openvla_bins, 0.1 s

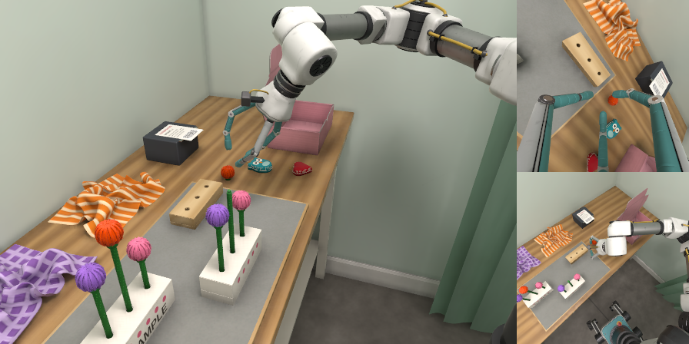R -44 -41 892, -48 61 63, 0 -72 69, 44, tips 0 -28 199, 25 14 199, -24 15 199. Camera 1362, -1 -86 -51

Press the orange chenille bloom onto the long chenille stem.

126 129 142 128 129 128 64 128 128 128 128 128 128 128 128 128
